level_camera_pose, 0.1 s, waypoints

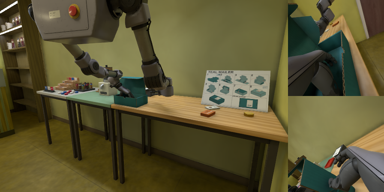R 36 206 1200, -89 15 44, 45 0 90, 43, tips 14 20 124, 23 78 125, 5 78 126, -14 79 122, -35 79 109. L -158 315 1221, 2 100 1, -98 1 18, 93, tips 15 7 124, 25 -100 125, 5 -101 124, -16 -100 122, -38 -96 106. Base. Camera 1110, 0 21 98, 100 2 0
R509551550411515544545500590043t500500500i500500500m500500500r500500500l500500500 L460579555502600501402501518093t500500500i500500500m500500500r500500500l500500500 B500500500

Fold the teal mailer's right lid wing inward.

R499548553407510536536500593044t500498501i500499500m500499500r500498500l500498500 L459581554500600500401500517092t500499501i500500501m500501503r500501500l500498499
